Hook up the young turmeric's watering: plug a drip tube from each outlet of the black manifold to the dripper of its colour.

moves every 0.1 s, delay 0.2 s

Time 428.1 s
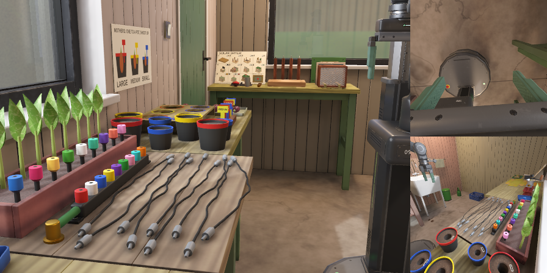C512 R609518481500600500402500518110e661411541

hold
B501501498
B505503493
R501500500 B511506485
R501500499 B517509477
B522512469
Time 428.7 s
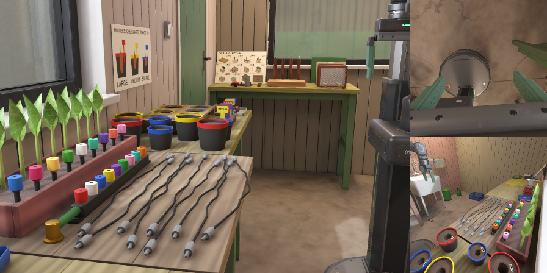C512 R608518481500600500402500520110e661411539

B527515463
B532518456
B536520450
B540521444
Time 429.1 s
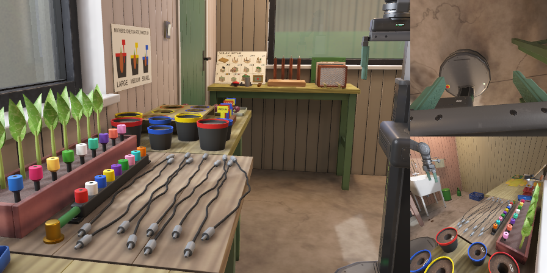C512 R602518476500600500405500531110e662411528

B544523439
B548525433
B552526429
B554527426
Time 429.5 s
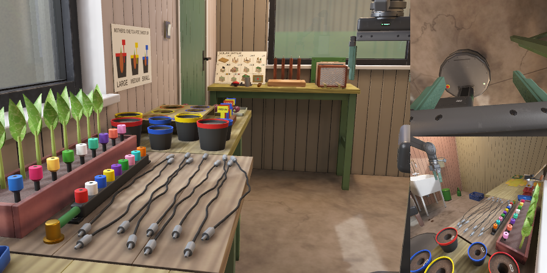C512 R592518469500600500412500548110e660411510

B556528423
B558529420
B560530418
B560530418
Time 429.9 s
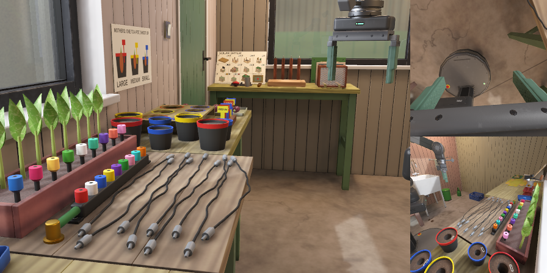C512 R577517464500600500426500567110e652411488

B560530418
B560530418
B559530419
B557529421
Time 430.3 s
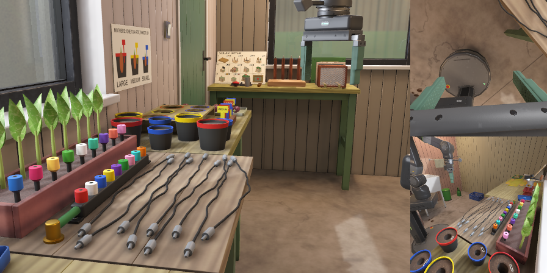C512 R560518462500600500445500584110e638411466

B556528424
B553527427
B550526430
B547524435
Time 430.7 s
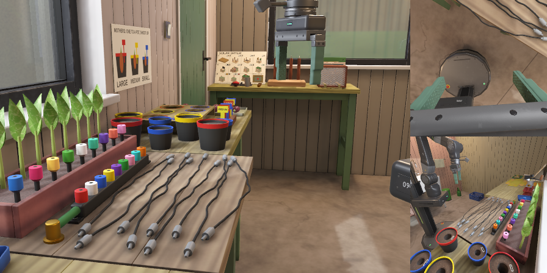C512 R542518465500600500469500595110e621411450

B544522440
B539520446
B534519452
B530517459
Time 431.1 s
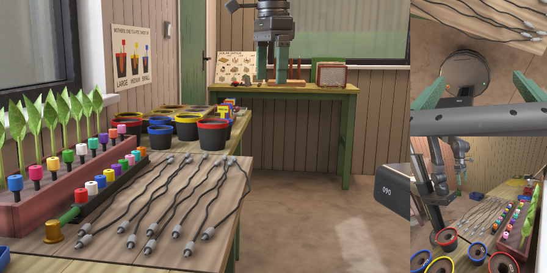C512 R532518470500600500484500599110e606411441

B525514465
B520511472
B514508479
B509505487
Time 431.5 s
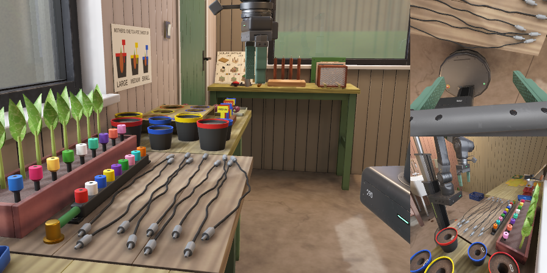C512 R525518473500600500495500600110e595411437

hold
hold
hold
hold
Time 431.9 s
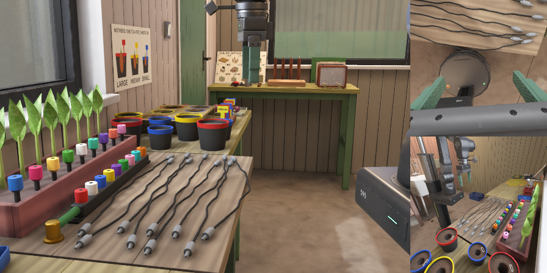C512 R524518475500600500498500600110e593411436

hold
R501490493500501502500
R501479485500502504500
R502469477501505507500
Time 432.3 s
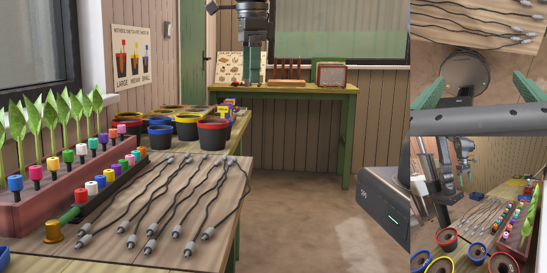C512 R524515473498600500499500600110e595411435

R502463473501507511500
R502459470501507513500
R502460471500507512500
R501467476500506508500
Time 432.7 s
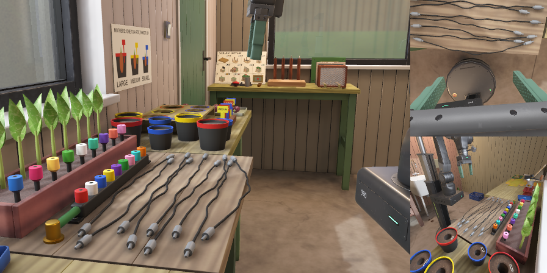C512 R525498461482598503509499600110e615410430

R501476483500503505500
R500487491
hold
hold
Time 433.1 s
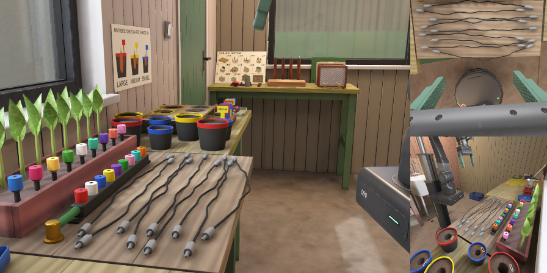C512 R525490455476597504513499599110e626411430

hold
hold
R500502500
R500507500e500507500
R500512500e501514500
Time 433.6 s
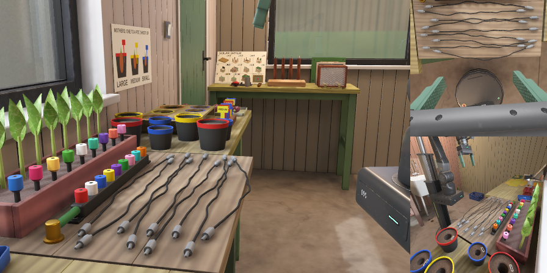C512 R525490455476597504513500599110e626411430

R500516500e501519500
R499520500e500520500
R499525500e499521500
R500527500e499521500
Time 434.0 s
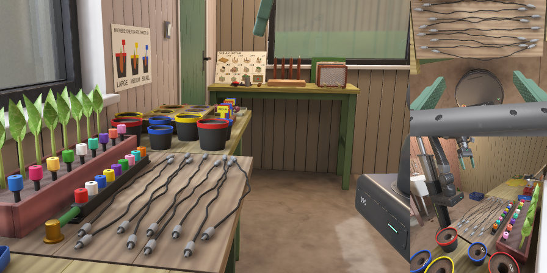C512 R525496455476597504513500599110e626418430

R500523500e500521500
R500522500e501521500
R500522499e501521500
R500521499500501500500e501521500
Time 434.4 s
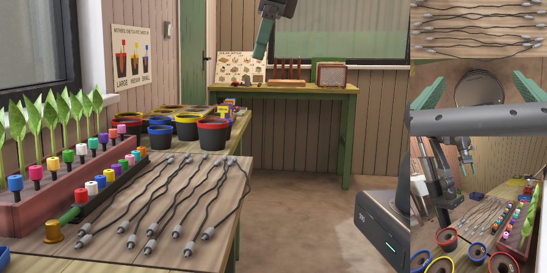C512 R525508455476597504513500599110e625428430

R500519500e501521500
R500520500e501521500
R500521500e500521500
R500522500e500521500
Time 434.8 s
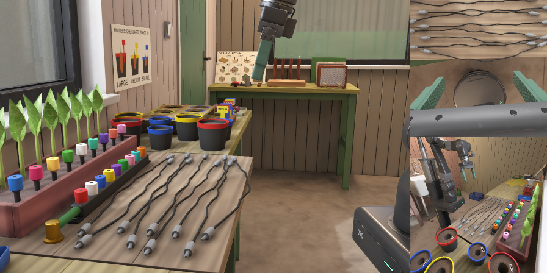C512 R525516455476597504514500599110e625437430

R500520500e501521500
R500519500e501521500
R500520500e501521500
R500522500e500521500
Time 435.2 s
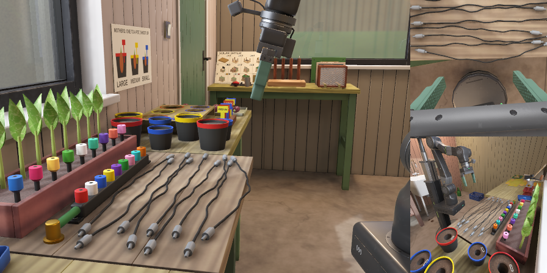C512 R525526455476597504514500599110e626446430

R500521500e501521500
R500521499e500521500
R500520499e501521500
R500520500e500521500
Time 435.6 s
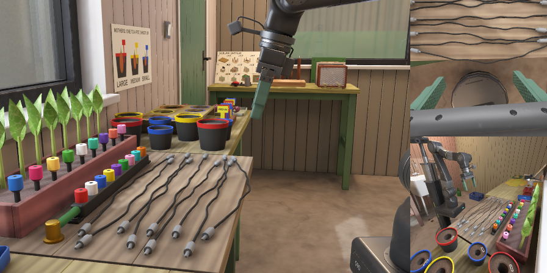C512 R525535455476597504514500599110e626456430

R500520500e500521500
R500518500e501521500
R500514500e502520500
R500509500e502514500
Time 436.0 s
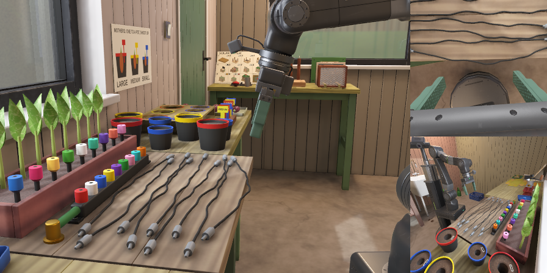C512 R525544455476597504514500599110e626465430

hold
hold
hold
hold
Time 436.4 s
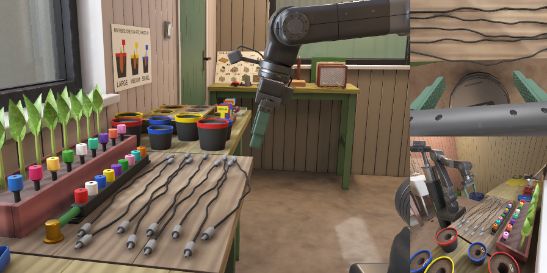C512 R525547455476597504514500599110e626468430

hold
R490503495499501500460
R479504490498504499460
R470506486494510496460
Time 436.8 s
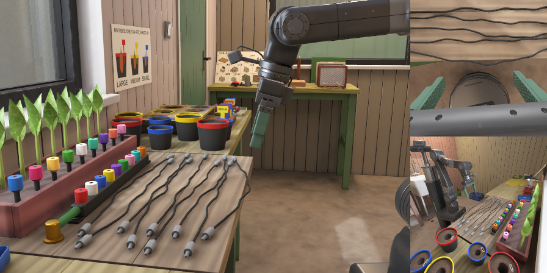C512 R522548453476597503515501599110e624468430

R466506484491516494460
R464507483489520492460
R465506482487522492460
R465506483487522492471
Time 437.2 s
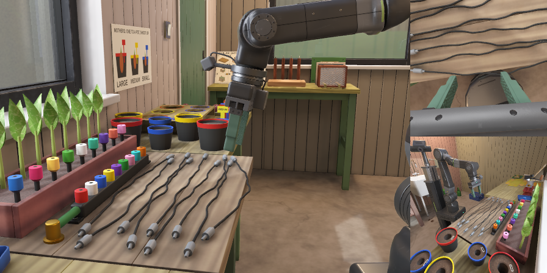C512 R507550446486599494540511591042e606467431

R465505483487523491500
R465506483487523491500
R465506483487523492500
R465505484487523492500
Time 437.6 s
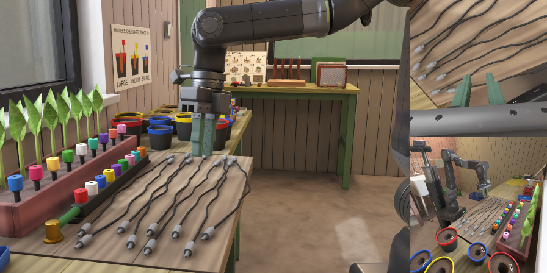C512 R491553439494597478571519568024e585470432

R464505484487523492500
R464505484487523492500
R465505484487523492500
R465505484487523492500
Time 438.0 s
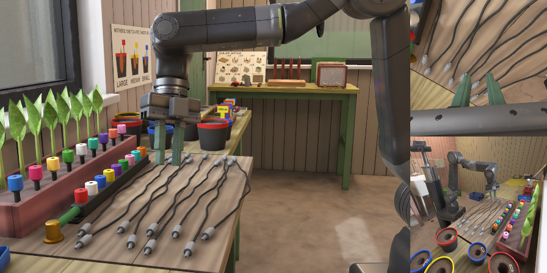C512 R475555432496592461592519535024e567476433

R465505484487523492500
R465505485487523492500
R465507485487522492500
R467514484488520493500
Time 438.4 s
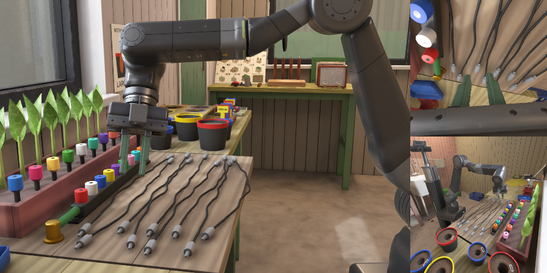C512 R459558425491584446600509498024e554483435

R471521483490517494500
R482523486494510497500
R493522491498504499500
R499513495
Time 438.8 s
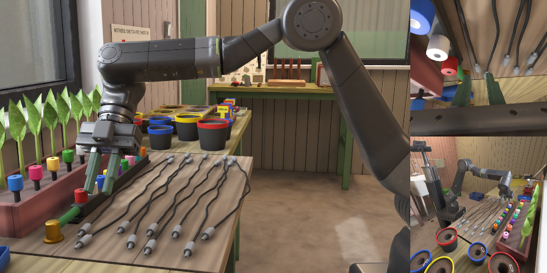C512 R448567419486578439597500477024e544490436

R501504498
hold
hold
R500506492500497499500
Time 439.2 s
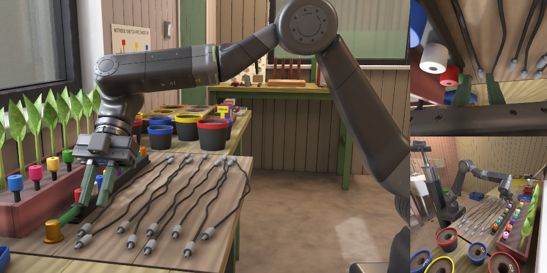C512 R448568418485578439597501477023e543490436

R500509484500494499500
R499509480500492499500
R500507481500492500500
R500509487499495500500
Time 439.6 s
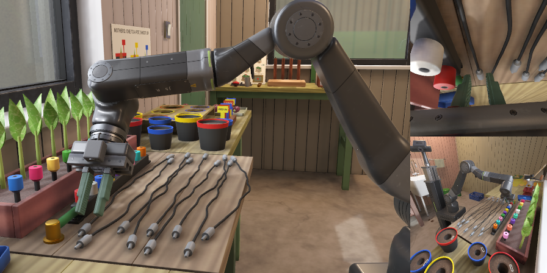C512 R447572412491578438599500485024e540493433

R501511493
R501510497500500500500
R501506499
hold
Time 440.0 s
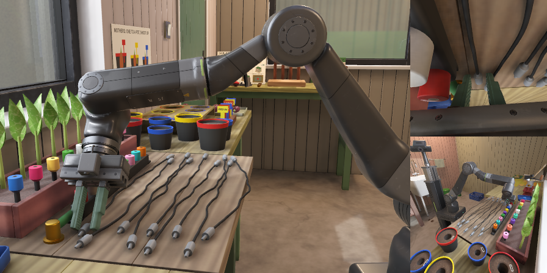C512 R447576409493578437599500488024e538495432

hold
R501505499
R501504499501500499476
hold
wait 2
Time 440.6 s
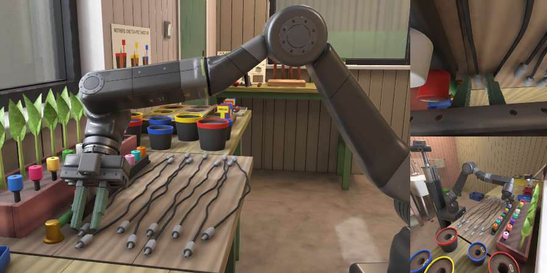C512 R447576409493578437599500488023e538495432

hold
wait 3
R502492499501499500500
R503480499503497502500
R503469502509493506500
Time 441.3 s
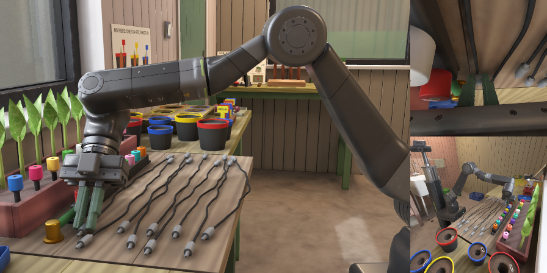C512 R447575409493578438599500488011e538495432

R503467505514488510500
R503469508517485513500
R503473511519484514500
R503475514520484515500
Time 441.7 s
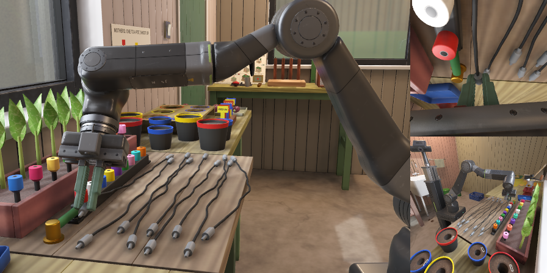C512 R448563410492586449599511503011e544489428

R504476516520484515500
R505477518519483514500
R504477518519483514500
R503478518520484514500
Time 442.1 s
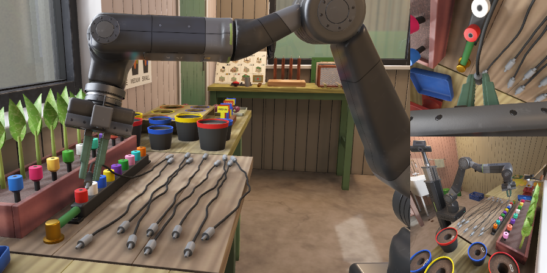C512 R450551418479595476588529537011e554483425

R503478518520484515500
R503478518519484515500
R503477519519484514500
R503477519520484514500
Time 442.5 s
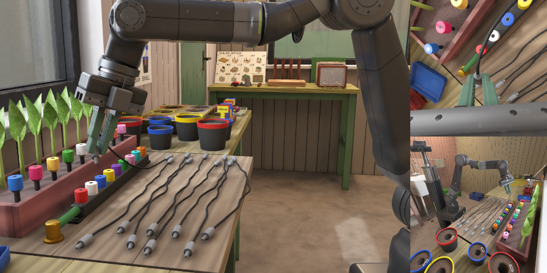C512 R450542426462592496569531566011e565477425

R501478519520484515500
R495483520519484515500
R487490520519484514500
R478502516519484514500
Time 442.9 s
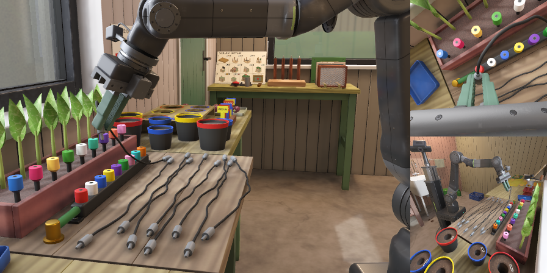C512 R451533433444583509547522586011e575473426

R472512512518484514500
R465521510513489510500
R460525509507494506500
R465523507
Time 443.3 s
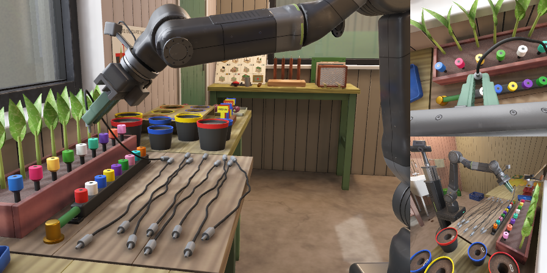C512 R440536440427566515522503597011e570475426

R475516506
R488507503
R497502501
hold
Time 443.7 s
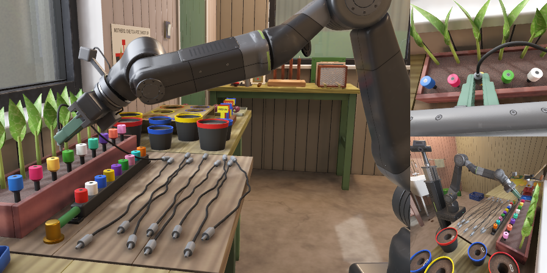C512 R426545443424563515519500598011e558480427

hold
hold
hold
R501498499
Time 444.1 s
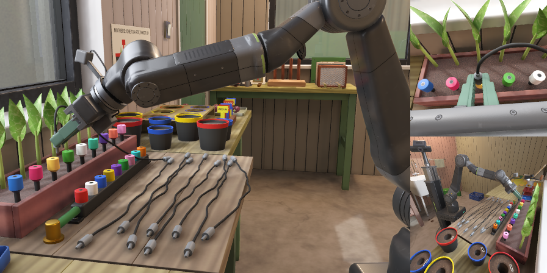C512 R426545443424563515519500598011e558480427

R502498499
hold
hold
hold
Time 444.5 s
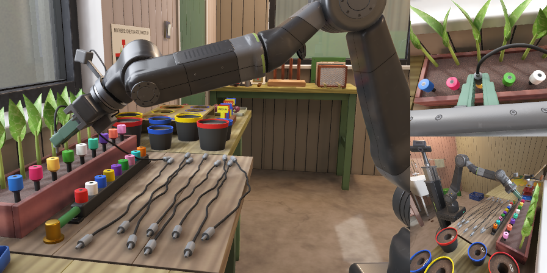C512 R426545442424563515519500598011e558480427

hold
hold
R495501502500500501500
R490504504501501501500
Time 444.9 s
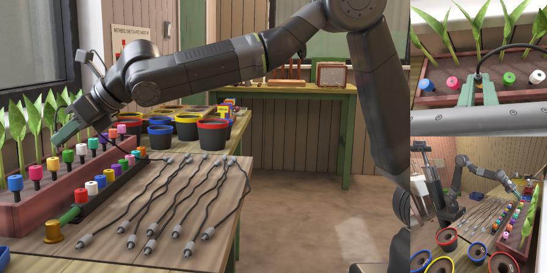C512 R426545442424563515519500598011e558480427

R491506504
R497505502500500501500
R500505500
R501506500500500500500
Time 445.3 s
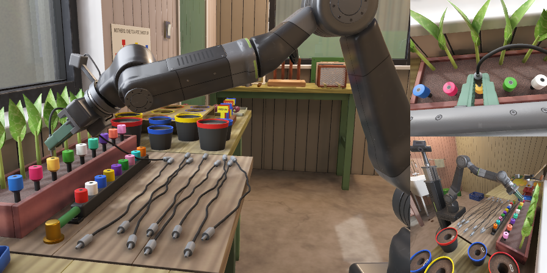C512 R423547444423562515520500598011e555482427

R501507500
R500509500500500499500
R500512500
R500513500500500498500
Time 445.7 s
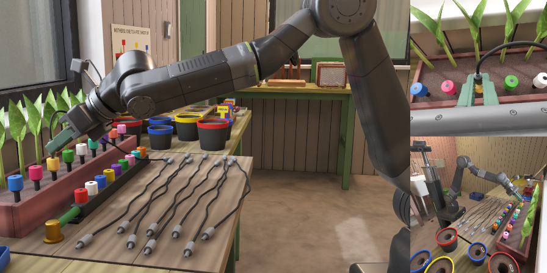C512 R423549444423562516519499598011e554483427

hold
hold
hold
R499514500499500497500
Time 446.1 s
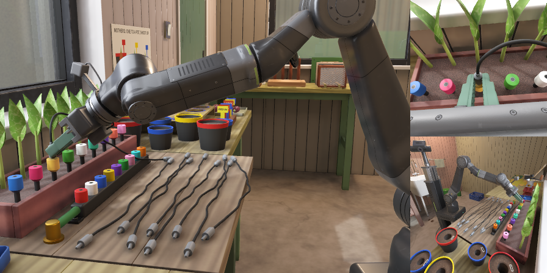C512 R423550444423562516519499598011e554483427

R499516500499500496500
R499515500
hold
hold
R500506500500500499500
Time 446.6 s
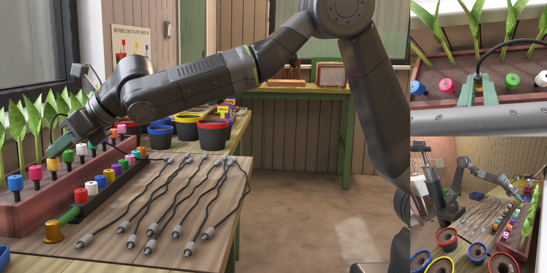C512 R423551444423562515519499598011e553483427

R500498500500500500500
R500496500499500500500
hold
hold
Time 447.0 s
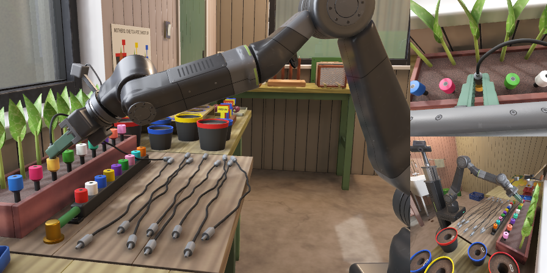C512 R423551444424563515519500598011e554483427

R500500500
R500504500500500500513
R500505500
R500505500500500499500
hold
